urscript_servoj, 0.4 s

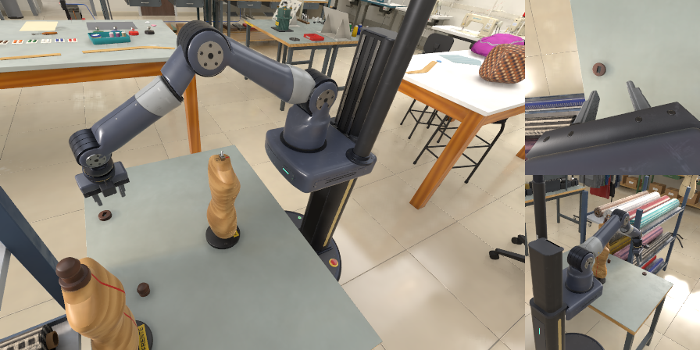R joints -1 72 48 -20 58 -91, 682 -57 861, 4 -29 -96, -98 -20 2, 52. Torso joints 580. Base. Camera 576 607 1448, -40 -65 -65, -89 45 9
servoj([-0.0128, 1.2644, 0.8452, -0.3500, 1.0174, -1.5816])
rq_move(133)
set_torso([0.580])
set_base([0.000, 0.000, 0.0000])

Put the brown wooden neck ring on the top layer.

servoj([0.0215, 1.4814, 0.5876, -0.3935, 1.0127, -1.6267])
